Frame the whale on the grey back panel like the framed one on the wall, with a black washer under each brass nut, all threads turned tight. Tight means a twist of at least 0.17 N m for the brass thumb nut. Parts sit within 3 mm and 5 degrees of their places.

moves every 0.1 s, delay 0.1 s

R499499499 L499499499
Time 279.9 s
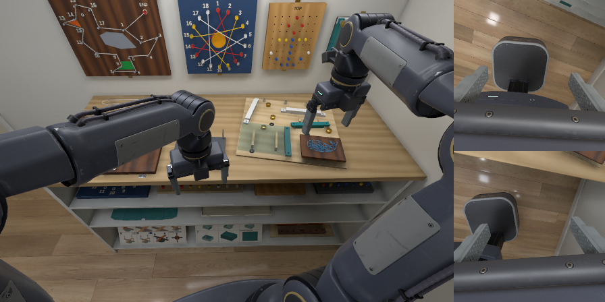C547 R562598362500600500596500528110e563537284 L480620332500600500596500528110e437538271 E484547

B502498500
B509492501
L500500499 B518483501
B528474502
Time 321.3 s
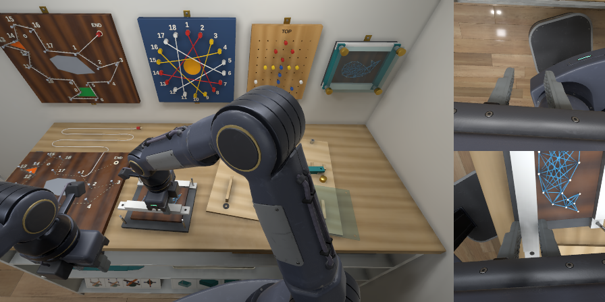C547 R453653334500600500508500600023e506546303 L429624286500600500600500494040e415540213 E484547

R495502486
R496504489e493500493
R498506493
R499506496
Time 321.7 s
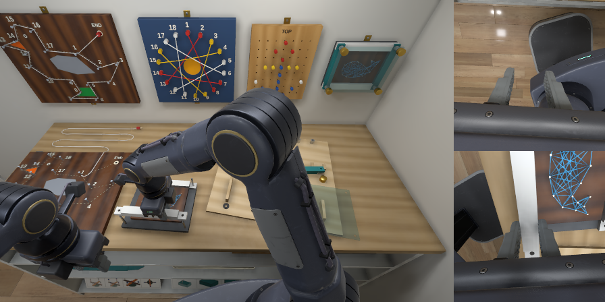C547 R451654330500600500508500600023e504546300 L429624286500600500600500494040e415540213 E484547

R501506498
R502506499
R501506499
R501507499
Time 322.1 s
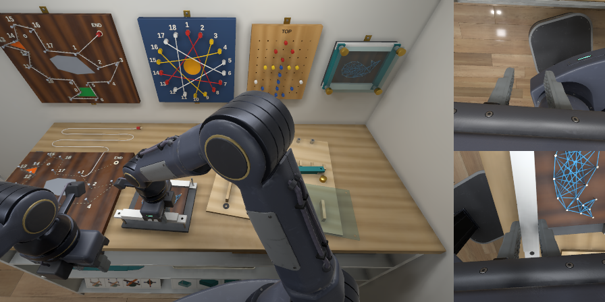C547 R451657329499600500508500600023e503547301 L429624286500600500600500494040e415540213 E484547

R501507499
R501507499
hold
hold
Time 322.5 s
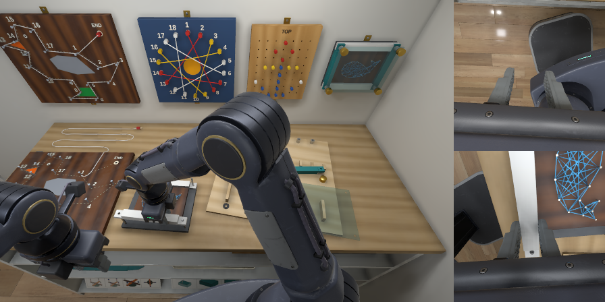C547 R450659329499600500508500600023e502548302 L429624286500600500600500494040e415540214 E484547

hold
R501501499
R501497499
R501491499
R501486500
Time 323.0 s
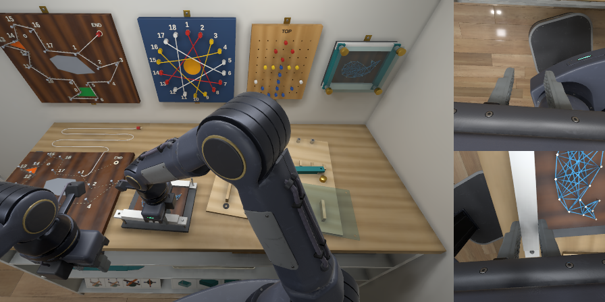C547 R451657329500600500508500600023e503547301 L429624286500600500600500494040e415540213 E484547

R501484500
R501486500
R503490505
R506494511
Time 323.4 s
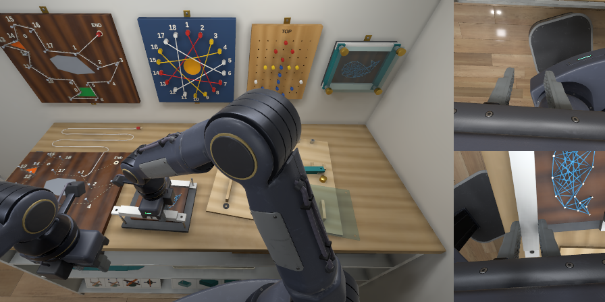C547 R451652330500600500508500600023e505545300 L429624286500600500600500494040e415540213 E484547

R508497513
R506499511500499500500
R504500506
hold
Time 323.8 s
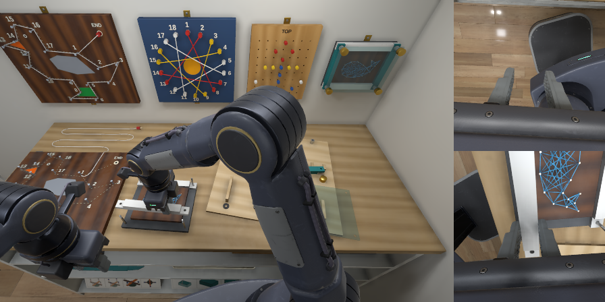C547 R453652335500600500507500600023e506546302 L429624286500600500600500494040e415540213 E484547

hold
R499499493500501497500
R497500488500501494500
R495504486
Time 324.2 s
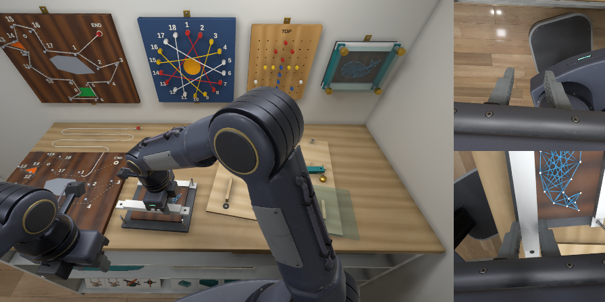C547 R452652332504600500508500600023e504546301 L429624286500600500600500494040e415540213 E484547

R496507489500500498500
R498508493
R499507496
R500507498
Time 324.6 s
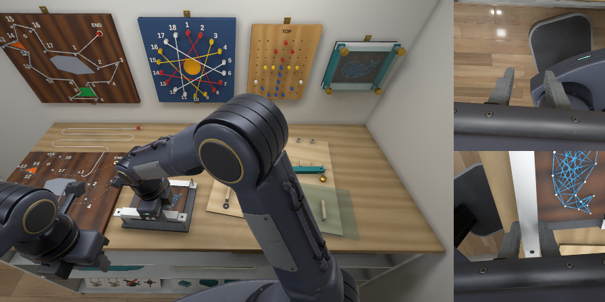C547 R451655329507600500508500600023e501548300 L429624286500600500600500494040e415540213 E484547

R501506499
R501506499
R501506499
R501507499
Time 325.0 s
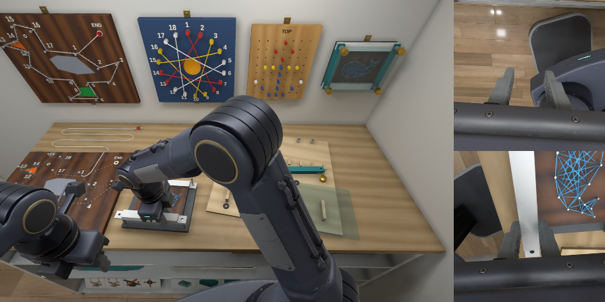C547 R450658329506600500508500600023e499549301 L429624286500600500600500494040e415540213 E484547

R501506500
hold
R501501499
hold
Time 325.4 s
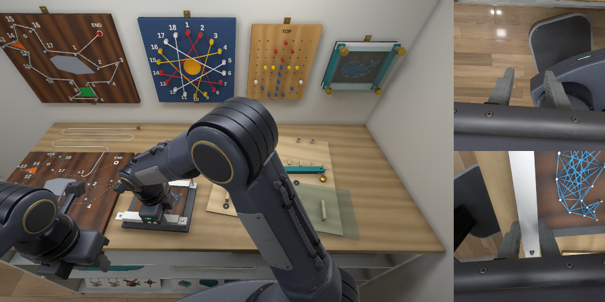C547 R450660329506600500508500600023e499549302 L429624286500600500600500494040e415540213 E484547

hold
R502503499
R502507499
R502514499
R501518499
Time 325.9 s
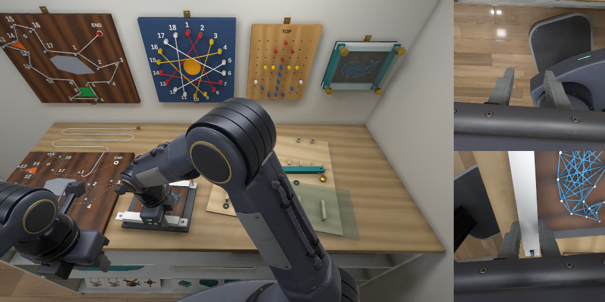C547 R451663329506600500508500600024e498550302 L429624286500600500600500494040e415540213 E484547

R501517499
R501519499
R501519499
R502516499
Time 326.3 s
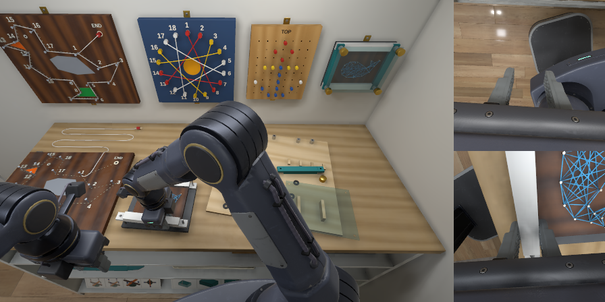C547 R450667329506600500508500600024e495553304 L429624286500600500600500494040e415540214 E484547

R502511499
R502509499
R502508499500500499500
hold
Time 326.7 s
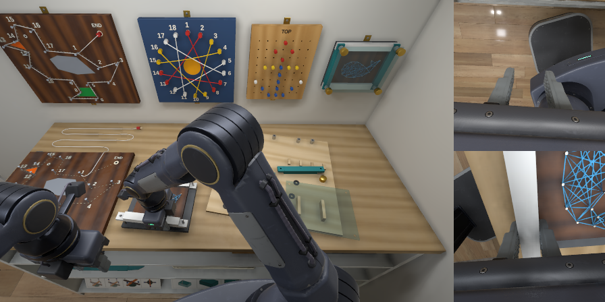C547 R450668329506600500508500600024e495553304 L429624286500600500600500494040e415540214 E484547

R502505499
R502501499
R502496499
R502489499
R501483499
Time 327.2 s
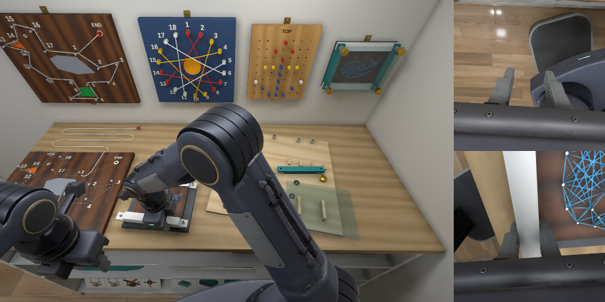C547 R451668329507600500508500600023e496552303 L429624286500600500600500494040e415540213 E484547

R500481499
R500480500
R500478500
R500479500
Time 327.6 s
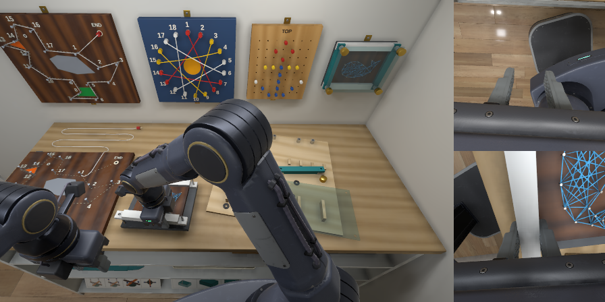C547 R451661329507600498508501600024e499550302 L429624286500600500600500494040e415540213 E484547

R500480500
R501481500
R501484496502500503500
R502489491502500504500
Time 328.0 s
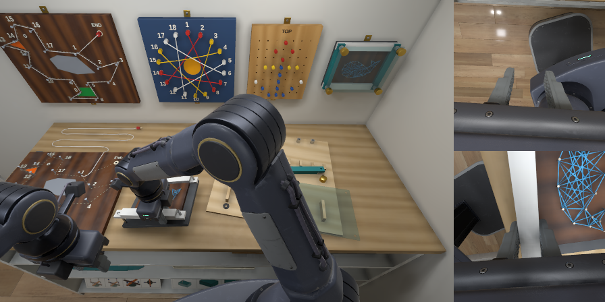C547 R451654329507600498508501600024e502547300 L429624286500600500600500494040e415540213 E484547

R502493487502500505500
R503497487502499505500
R502498492502499504500
hold
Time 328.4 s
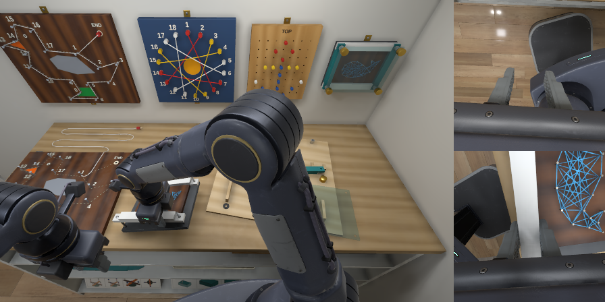C547 R451652324501600499507501600024e506544298 L429624286500600500600500494040e415540213 E484547

R500497499503500501500
hold
R501498500502500501500
hold
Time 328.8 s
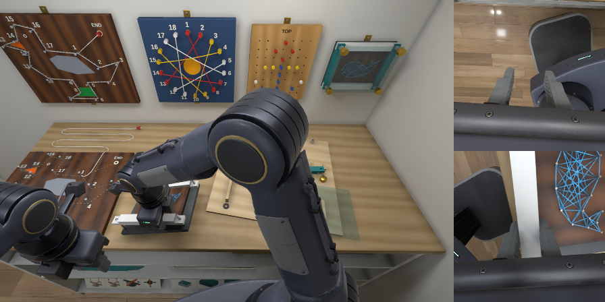C547 R451652323500600500507500600024e506544298 L429624286500600500600500494040e415540213 E484547

hold
hold
hold
R501501501
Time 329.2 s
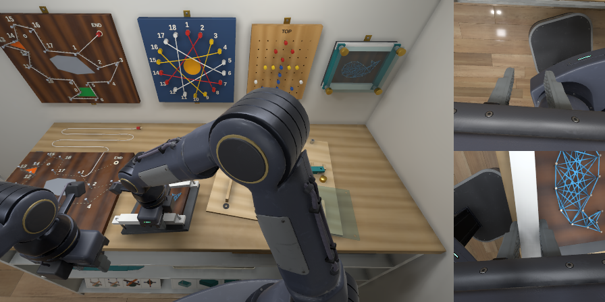C547 R451652324500600500507500600024e506544298 L429624286500600500600500494040e415540213 E484547

R501505502e493504500
R501508503e492505502
R500510503e491506504
R501511504e491507506
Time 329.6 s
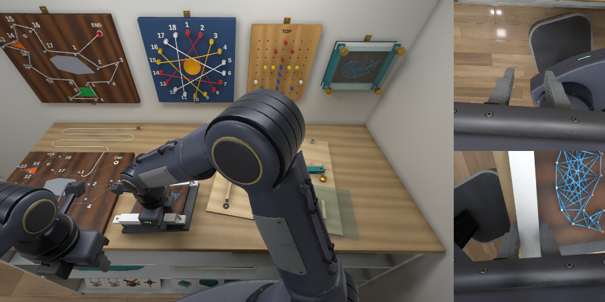C547 R451655325499600501507499600023e504545298 L429624286500600500600500494040e415540213 E484547

R501511504e492507506
R501510503e492507505
R500511503500501499500e492508505
R500510504e492507505
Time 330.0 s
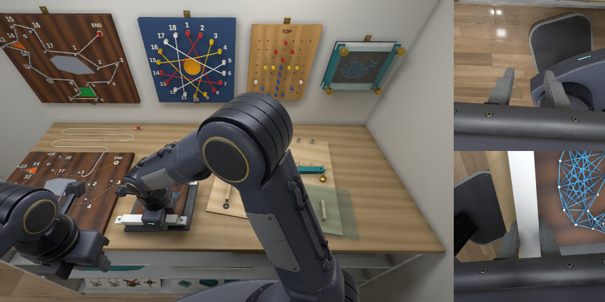C547 R451660326499600501507499600023e501548301 L429624286500600500600500494040e415540213 E484547

R501509504499500499500e493507505
R501507503
R500505502
R500504501
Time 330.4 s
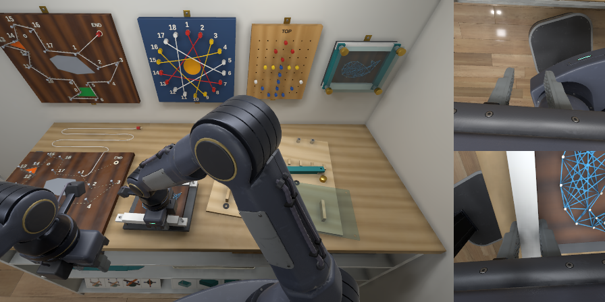C547 R451664328500600500507500600024e499550302 L429624286500600500600500494040e415540213 E484547

R501503501
R501502501
R501502501
R501502501
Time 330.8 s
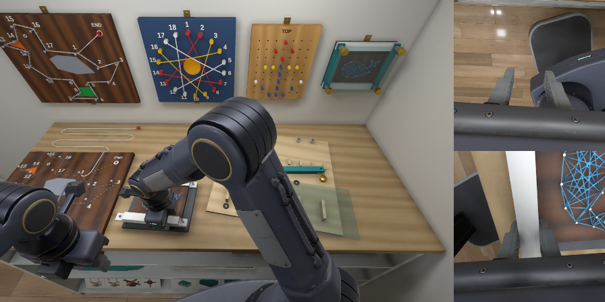C547 R450666329500600500507500600023e498551303 L429624286500600500600500494040e415540213 E484547

R501501500
R501500500
hold
hold
